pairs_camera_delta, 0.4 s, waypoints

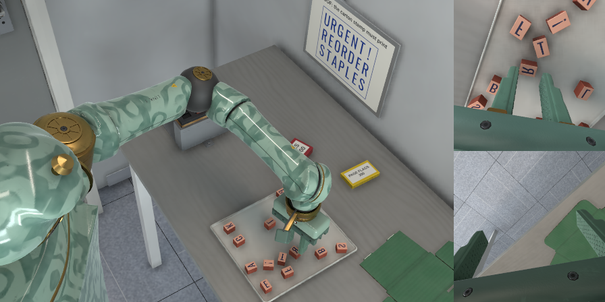R 102 426 697, -1 66 75, 2 -75 66, 110. L 148 196 1185, 0 67 74, -71 -52 47, 27. Base. Camera 1066, 0 -66 -75

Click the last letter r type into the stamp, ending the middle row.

R: position x=+0 y=+0 z=+0 | L: position x=+0 y=+18 z=+16 rotation rx=+0.0 ry=+0.1 rz=-0.1 | base forward=+0 left=+0 turn_left=+0.0
